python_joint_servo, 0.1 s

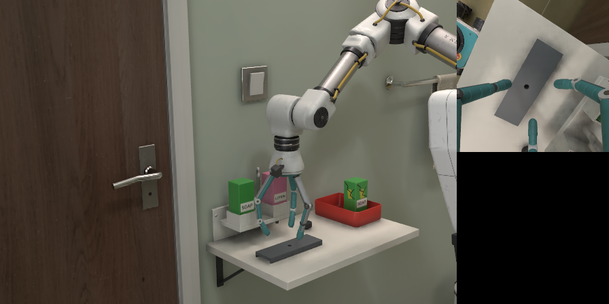R joints 126 -2 -120 112 111 -53 95, 457 138 851, 3 0 -100, 100 6 3, 78, tips 0 -45 200, 39 23 200, -39 23 199. Torso joints 276. Camera -567 992 1351, 81 -55 -22, -57 -82 -3
arm.servo_j([2.207, -0.028, -2.097, 1.956, 1.929, -0.928, 1.663])
arm.gripper.move(0.078)
arm.move_thumb(0.000, -0.045, 0.200)
arm.move_index(0.039, 0.023, 0.200)
arm.move_middle(-0.039, 0.023, 0.199)
torso.move(0.276)

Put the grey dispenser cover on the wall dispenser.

arm.servo_j([2.192, -0.037, -2.114, 1.954, 1.909, -0.912, 1.673])
arm.gripper.move(0.084)
arm.move_thumb(0.000, -0.050, 0.200)
arm.move_index(0.044, 0.026, 0.200)
arm.move_middle(-0.044, 0.026, 0.199)
